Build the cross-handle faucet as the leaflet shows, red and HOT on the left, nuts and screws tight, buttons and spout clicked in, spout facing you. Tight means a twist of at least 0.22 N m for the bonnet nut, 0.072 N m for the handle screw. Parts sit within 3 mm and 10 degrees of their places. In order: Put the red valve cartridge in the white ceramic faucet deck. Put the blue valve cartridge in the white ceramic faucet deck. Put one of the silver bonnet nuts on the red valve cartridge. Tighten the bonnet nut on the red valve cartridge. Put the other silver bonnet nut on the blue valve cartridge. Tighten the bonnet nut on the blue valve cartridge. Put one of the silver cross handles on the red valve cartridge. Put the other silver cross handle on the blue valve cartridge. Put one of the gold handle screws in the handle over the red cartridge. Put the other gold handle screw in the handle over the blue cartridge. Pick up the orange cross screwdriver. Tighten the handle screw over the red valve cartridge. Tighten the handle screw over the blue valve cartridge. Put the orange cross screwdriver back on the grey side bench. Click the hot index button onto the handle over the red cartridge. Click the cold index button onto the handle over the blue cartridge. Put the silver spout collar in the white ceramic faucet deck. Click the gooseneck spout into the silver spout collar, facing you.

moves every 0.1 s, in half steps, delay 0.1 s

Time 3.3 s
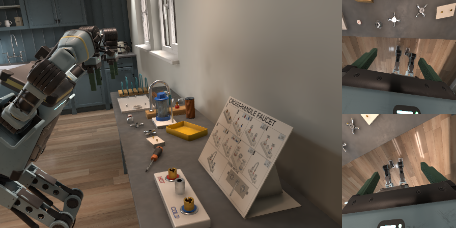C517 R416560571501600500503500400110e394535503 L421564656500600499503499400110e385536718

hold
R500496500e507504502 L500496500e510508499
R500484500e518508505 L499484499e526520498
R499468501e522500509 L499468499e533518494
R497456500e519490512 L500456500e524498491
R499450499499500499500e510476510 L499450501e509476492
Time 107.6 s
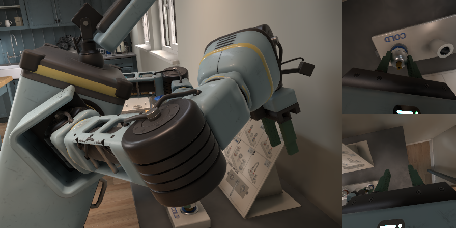C517 R553564396531595501525492403047e497534332 L504627448500600500543500590041e501551521

L500502497500612500500
L500502497501612501500
L499502499501610501500
L499502499500610500500
L500502497499610501500
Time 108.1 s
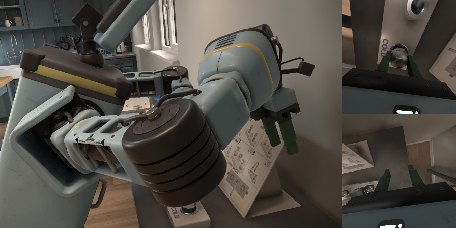C517 R553564396531595501525492403047e497534332 L504627448500600500600500508041e501550521

L500502497501610501500
L499502499500610500500e499496496
L499502499499612501500
L499502499500612503500
L499502499501610501500
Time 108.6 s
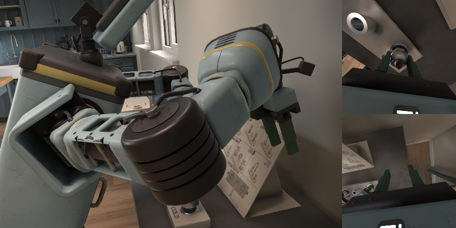C517 R553564396531595501525492403047e497534332 L504627448500600500556500417041e501550521

L499502499501610501500
L499502499501610501500
L499502499501610501500
L499502499501610501500
L499502499501610501500e500494494
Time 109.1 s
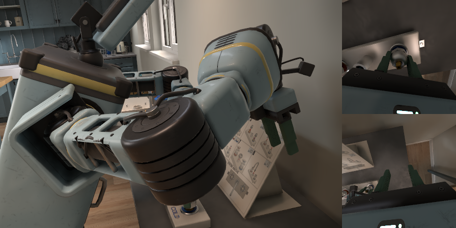C517 R553564396531595501525492403047e497534332 L504627447500600499456499410041e501550521

L499502499501610501500
L499502499501608501500
L499502499501588501500
L499502499500562500500
L499502499500534500500
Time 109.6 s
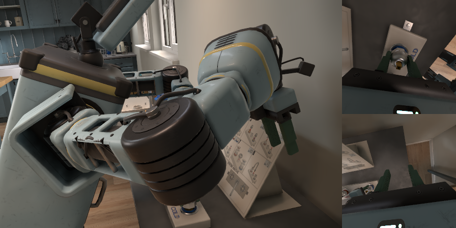C517 R553564396531595501525492403047e497534332 L504627447500600500403499475041e501550521

hold
hold
L500500500500500500513
hold
hold
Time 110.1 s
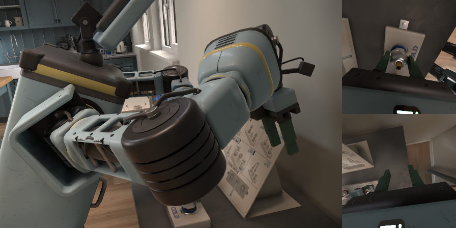C517 R553564396531595501525492403047e497534332 L504627447499600499402499481054e501550521

hold
L500500500501494499500
L500500500501472499500
L500500500500446500500
L500500500500418500500
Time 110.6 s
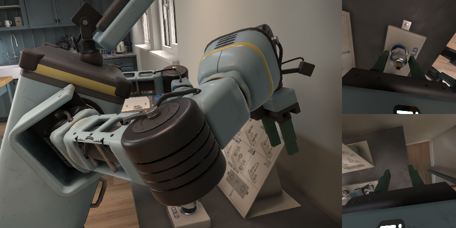C517 R553564396531595501525492403047e497534332 L504627447500600500408500460054e501550520

L500500500500400500500e500498500
L500500500500394500500
L500500500500392500500
L500500500500390500500
L500500500500392500500e500498500
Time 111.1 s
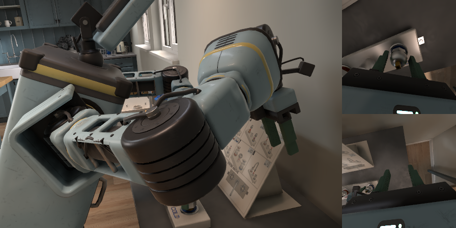C517 R553564396531595501525492403047e497534332 L504627447500600500484500401054e501550520

L500502500500392500500
L500500500500392500500
L500500500500392500500
L500500500499390499500
L500500500499390499500e500496500
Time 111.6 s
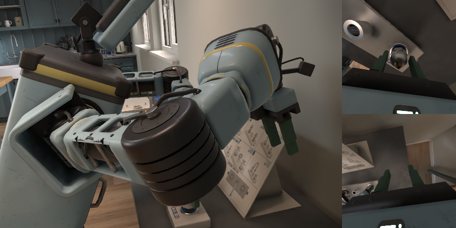C517 R553564396531595501525492403047e497534332 L504627447500600500577500436054e501551521

L500500500500392500500
L500500500500392500500
L500500500500392500500
L500500500500392500500
L500500500500392500500e500498497
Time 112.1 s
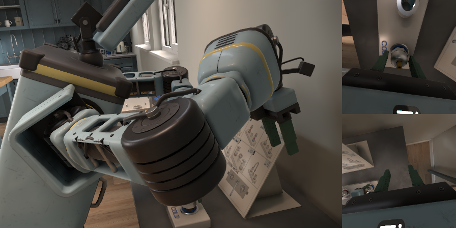C517 R553564396531595501525492403047e497534332 L504627447500600500594500533054e501551521

L500500500500392500500
L500500500500392500500
L500500500500390500500
L500500500500394500500
L500500500500410500500e500496497
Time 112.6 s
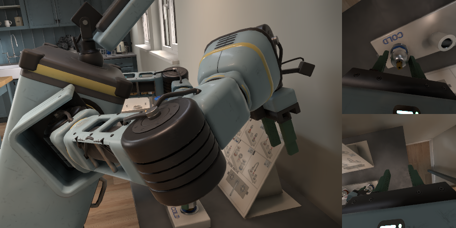C517 R553564396531595501525492403047e497534332 L504627447500600500520500598054e501551521

L500500500500430500500
L499500499500454500500
L499500501500474500500
L500500500500488500500
L500500500500496500476
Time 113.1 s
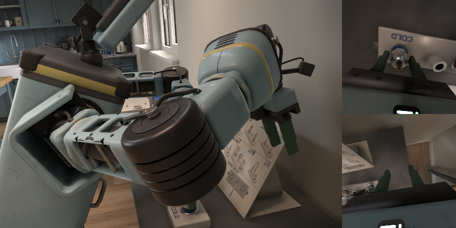C517 R553564396531595501525492403047e497534332 L504627447500600499480500598054e501551521

hold
hold
hold
L501500499500504500500
L501500499500528500500
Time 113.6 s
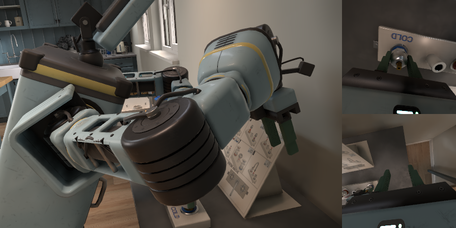C517 R553564396531595501525492403047e497534332 L504627447500600500481500598041e501551521

L501500499500556500500
L501500499500582500500
L501500499500602500500
L501500499500612500500
L501500499500614500500
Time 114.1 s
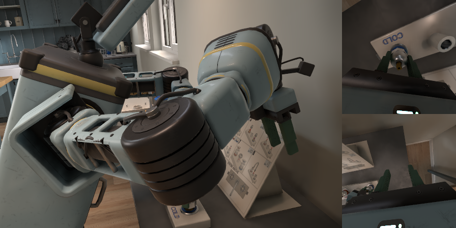C517 R553564396531595501525492403047e497534332 L504627448500600500557500582041e501551521

L500500497500612500500
L500500497500612500500e500494494
L500500497500614500500
L500500497500614500500
L500500497500614500500
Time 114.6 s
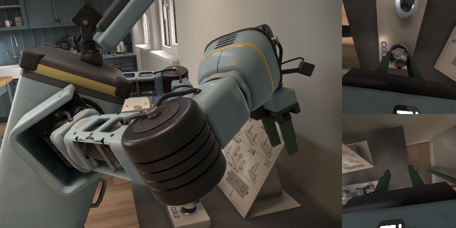C517 R553564396531595501525492403047e497534332 L504628448500600500600500490041e501550521

L500500497500614500500
L500500497500612500500
L499500499500612500500
L497500497500614500500e500494494
L497500497500614500500
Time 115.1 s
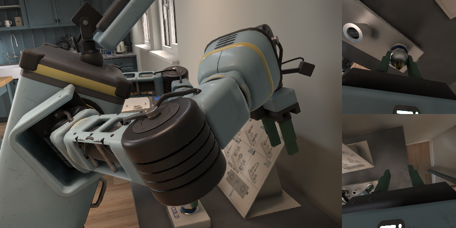C517 R553564396531595501525492403047e497534332 L504628448500600500540500408041e501550521

L499500499500612500500
L499500499500612500500
L499500499500614500500
L499500499500614500500
L497500500500612500500
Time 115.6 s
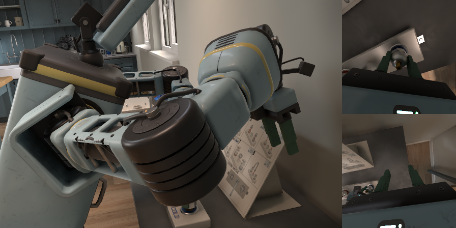C517 R553564396531595501525492403047e497534332 L504628447500600500438500421041e501550521

L497500500500608500500
L497500500500588500500
L500500500500562500500e500494494
L500500500500532500500
L500500500500510500500
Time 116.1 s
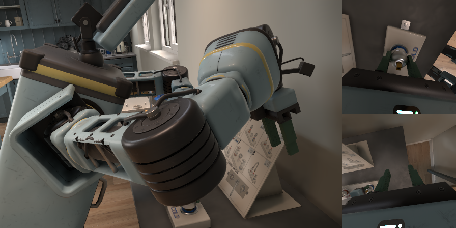C517 R553564396531595501525492403047e497534332 L504628447500600500402500479041e501550520

hold
hold
L500500500500500500513
hold
hold
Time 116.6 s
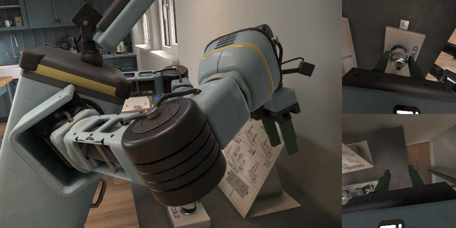C517 R553564396531595501525492403047e497534332 L504628447500600500402500480054e501550520

hold
L500500500500486500500
L500500500500460500500
L500500500500432500500
L500500500500408500500
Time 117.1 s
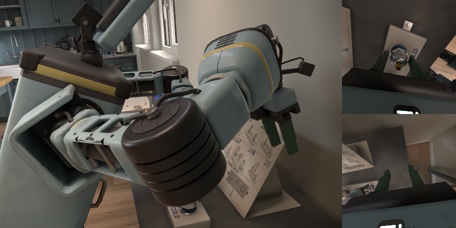C517 R553564396531595501525492403047e497534332 L504628447500600500412499453054e501550521

L500500500500396500500
L500500500500392500500
L500500500500390500500e500496497
L499500501500390500500
L500500500500392500500
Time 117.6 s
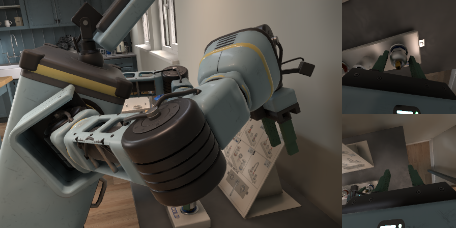C517 R553564396531595501525492403047e497534332 L504628447500600500494500400054e501550520

L500500500500392500500
L500500500500392500500
L500500500500392500500e500496500
L500500500500392500500
L500500500500392500500
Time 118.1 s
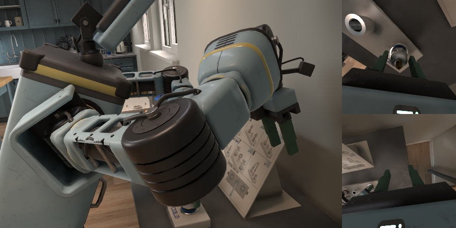C517 R553564396531595501525492403047e497534332 L504628447500600500583500444054e501550520

L500500500500392500500
L500500500500390500500
L500500500500390500500
L500500500500392500500e500496497
L500500500501392499500
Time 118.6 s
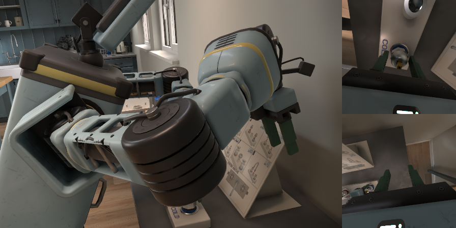C517 R553564396531595501525492403047e497534332 L504628447499600500590501543054e501551521

L500500500501392499500
L500500500500392500500
L500500500500392500500
L500500500500402500500
L500500500500420500500
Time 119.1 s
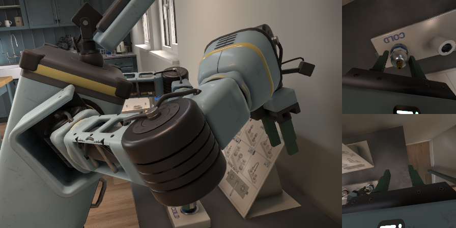C517 R553564396531595501525492403047e497534332 L504628447499600500513500599054e501552521

L500500500500442500500
L500500500500464500500
L500500500500482500500
L499500499500492500500
L499500499500498500476
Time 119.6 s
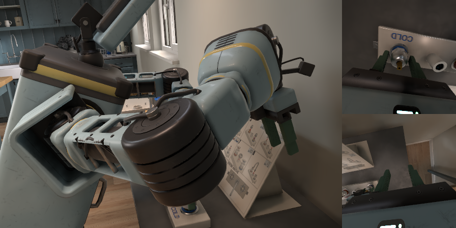C517 R553564396531595501525492403047e497534332 L504628447499600500480500598054e501552521

hold
hold
hold
L500500500500514500500
L500500500500540500500e500492497
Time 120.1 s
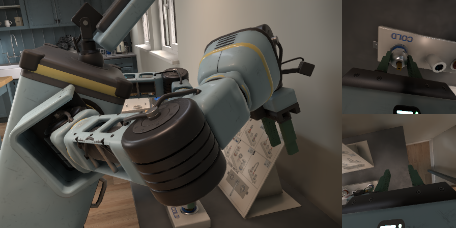C517 R553564396531595501525492403047e497534332 L504628447499600500484500599041e501552521

L501500499500568500500
L501500499500592500500
L501500499500606500500
L500500497500610500500
L500500497499610501500
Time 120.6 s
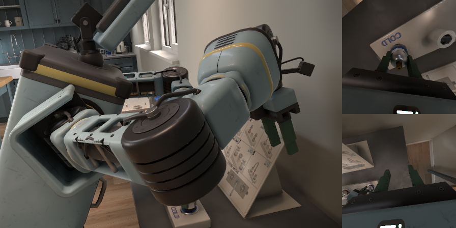C517 R553564396531595501525492403047e497534332 L504628448500600500564500577041e501551521

L500500497499610501500
L500500497499610501500e500494500
L500500497499610501500
L500500497499610501500
L500500497500610503500
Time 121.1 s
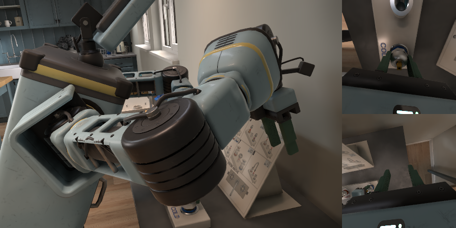C517 R553564396531595501525492403047e497534332 L504628448500600500599500483041e501550521

L499500499501610501500
L499500499501610501500
L499500499500610503500
L499500499501610501500e500496497
L499500499501598501500
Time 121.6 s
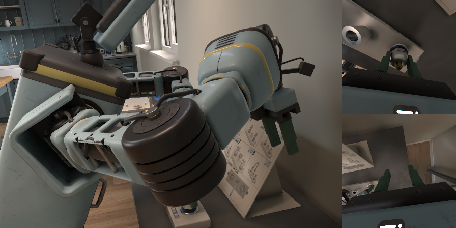C517 R553564396531595501525492403047e497534332 L504628448500600500535499406041e501550521

L499500499501580501500
L499500499501564501500
L499500499501550501500
L499500499501540501500
L499500499501530501500
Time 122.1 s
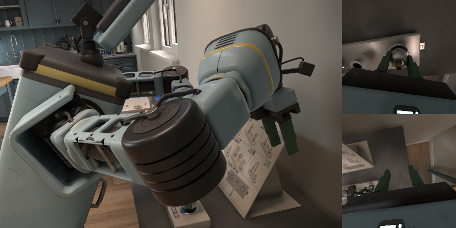C517 R553564396531595501525492403047e497534332 L504628447500600499479499402041e501550521

L499500499501520501500
hold
hold
L499500499500504500521
hold
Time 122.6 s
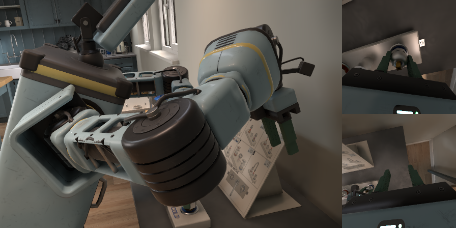C517 R553564396531595501525492403047e497534332 L504628447500600499470499404045e501551521

hold
hold
hold
hold
L500476500
L500452500
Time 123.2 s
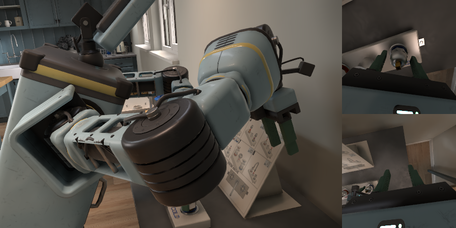C517 R553564396531595501525492403047e497534332 L504626447500600499469499405062e501550521

L500436503
L498428504501498501500e495450507
L495410518501490501500e492440524
L493398537500482500500
L486404565500474500500
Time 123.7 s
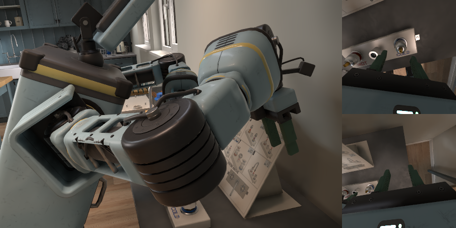C517 R553565396531595501525492403047e497534332 L503603451500600500476500403062e499536527

L481414586500468500500
L479430601501464501500
L478444608501462501497e453462609
L476456615501460501500e442466608
L474464619501460501500
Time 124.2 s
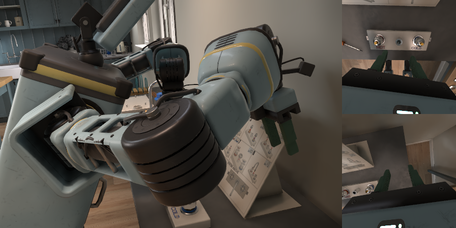C517 R553564396531595501525492403047e497534332 L497585479500600499510499401059e488524555

L473472621501462501500
L474476622501464501500
L474482622501462501500e403506604
L474486625501462501500e392510595
L474490625501462501500e386524586
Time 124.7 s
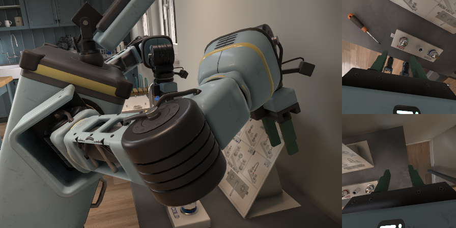C517 R553564396531595501525492403047e497534332 L490578512500600499544499410059e462525584

L474494625501464501500e382536576
L474496625501464501500e380538562
L474500625503462500500
L473504626503462500500
L473506626501464501500
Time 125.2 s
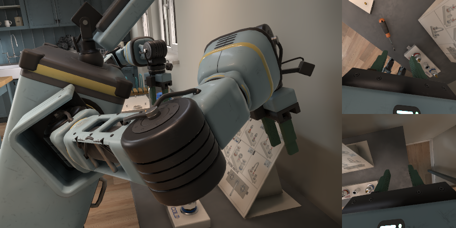C517 R553564396531595501525492403047e497534332 L482578546500600500573500431059e430536600

L474510625500464500500
L474514625501464501500
L474518625501464501500
L474522625503462500500
L473528624503462500500
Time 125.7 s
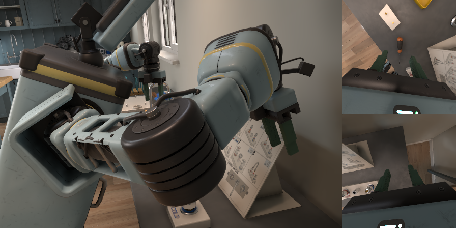C517 R553564396531595501525492403047e497534332 L475581580500600499592499460059e405548601

L474532622501464501500
L474538622501464501500e461522490
L474546619501464501500e471522492
Re503504500 L476556615503464500500e478518493
L477564611503464500500
